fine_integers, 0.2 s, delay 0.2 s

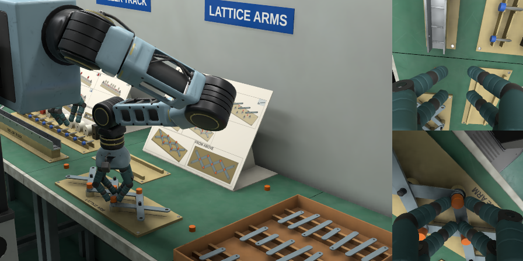R 229 -59 48, 4 5 -100, -70 72 1, 14, tips 19 -15 131, 19 15 131, -19 7 130, -19 -7 130. L 328 335 131, 2 -14 -99, 100 9 0, 23, tips 19 20 131, 19 -20 131, -19 -20 132, -19 20 131. Base. Camera -491 -1167 662, 63 70 -32, 74 -67 1
22904,-5898,4817,-11612,28555,485,1374,1869,-1476,13054,1857,1518,13092,-1857,712,13030,-1857,-746,13029,32769,33518,13075,20485,22349,-1387,2345,1869,1983,13121,1857,-1982,13135,-1857,-2046,13167,-1857,2014,13125,0,0,0

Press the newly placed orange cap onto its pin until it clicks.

22875,-5967,5699,-11612,28552,486,1751,1869,-1522,13153,1857,1542,13094,-1857,1132,13073,-1857,-1167,13072,32764,33531,13071,20484,22348,-1393,2323,1869,1955,13142,1857,-2047,13136,-1857,-2097,13148,-1857,2065,13119,-11,2,0
